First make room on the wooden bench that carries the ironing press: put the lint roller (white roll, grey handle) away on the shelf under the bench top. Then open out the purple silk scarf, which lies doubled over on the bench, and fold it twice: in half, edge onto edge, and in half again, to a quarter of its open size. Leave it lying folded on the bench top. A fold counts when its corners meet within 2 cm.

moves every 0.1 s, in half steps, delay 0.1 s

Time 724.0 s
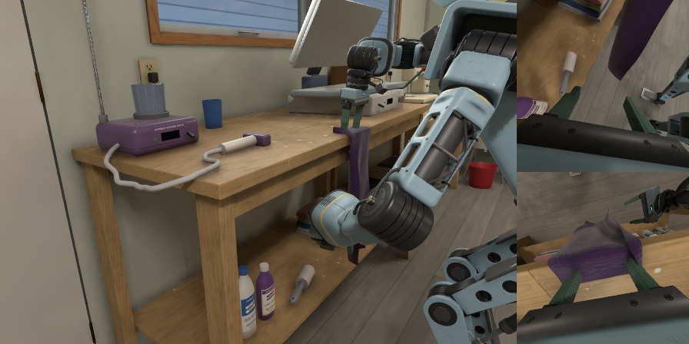C516 R569551523489599509438500422080e627495575 L553636489529577557589500455078e555565388

hold
hold
hold
hold
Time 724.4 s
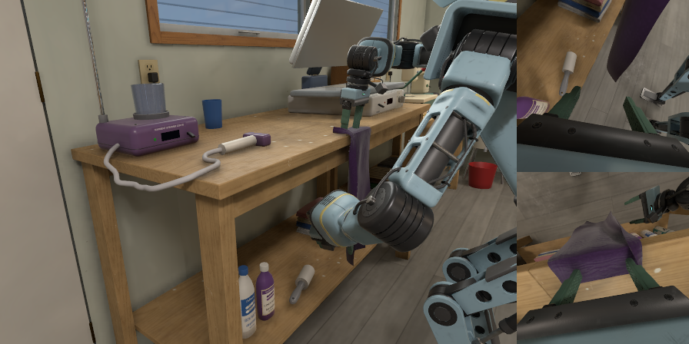C516 R569551523489599509438500422080e627495575 L553636489529577557589500455078e555565388

hold
hold
hold
hold
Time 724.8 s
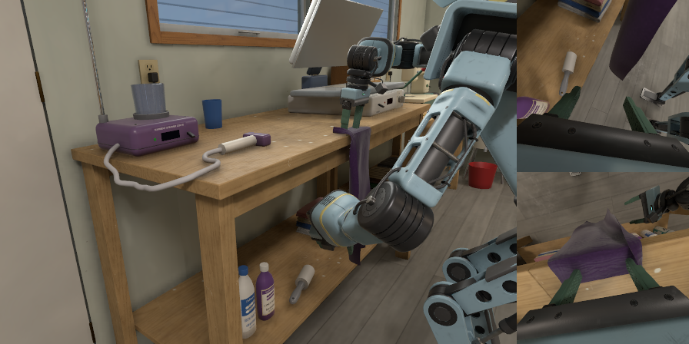C516 R569551523489599509438500422080e627495575 L553636489529577557589500455078e555565388

hold
hold
hold
hold
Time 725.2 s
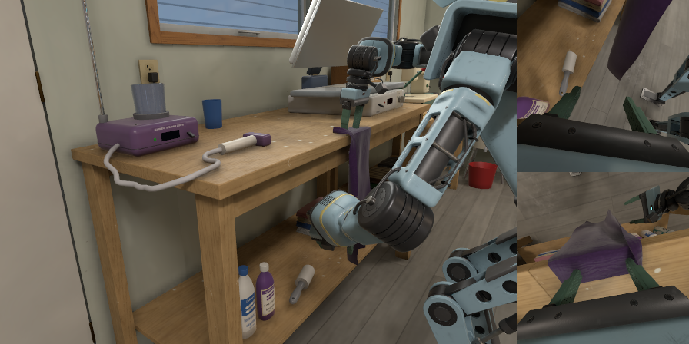C516 R569551523489599509438500422080e627495575 L553636489529577557589500455078e555565388

hold
hold
hold
hold
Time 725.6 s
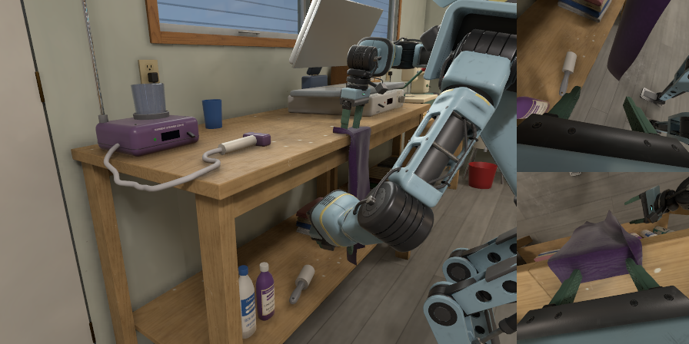C516 R569551523489599509438500422080e627495575 L553636489529577557589500455078e555565388

hold
hold
hold
hold
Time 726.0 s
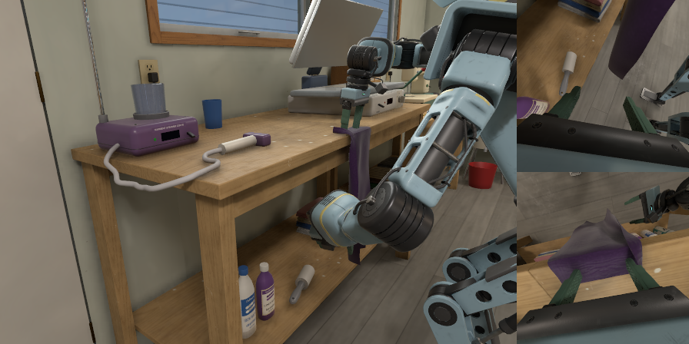C516 R569551523489599509438500422080e627495575 L553636489529577557589500455078e555565388

hold
hold
hold
hold
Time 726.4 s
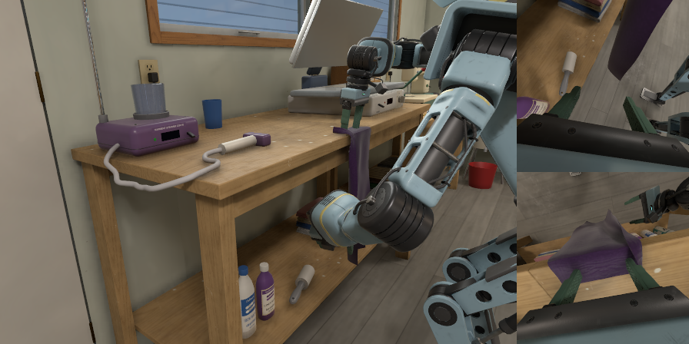C516 R569551523489599509438500422080e627495575 L553636489529577557589500455078e555565388

hold
R503508499498500499507
R502508497
R498506496498500499508
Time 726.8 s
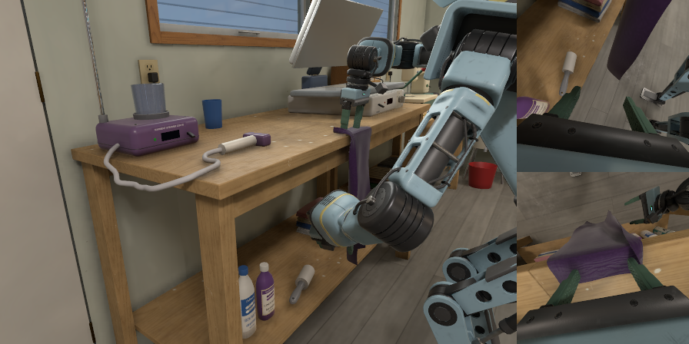C516 R569551523489599509438500422086e627495575 L553636489529577557589500455078e555565388

R496506492
R494508494499500502508
R494508491
R494508494500500500508
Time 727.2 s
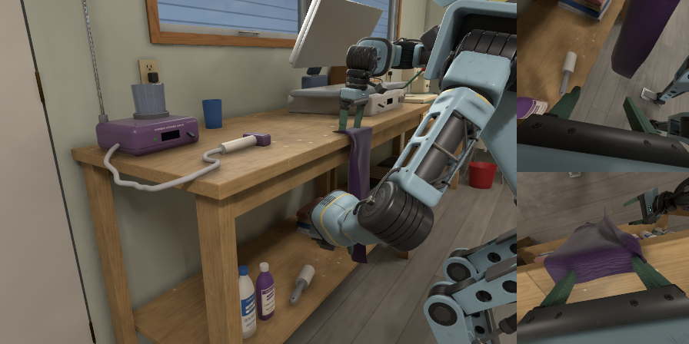C516 R568551521489599509438500422101e625495574 L553636489529577557589500455078e555565388

R493506493
R494506494
R494506494
hold
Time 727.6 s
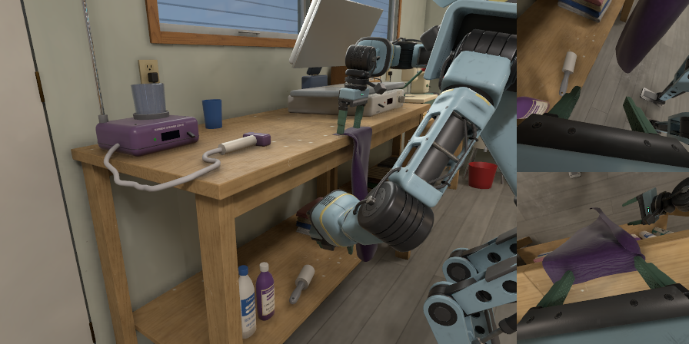C516 R567551520490599509438500422108e624495572 L553636489529577557589500455078e555565388

hold
hold
hold
hold
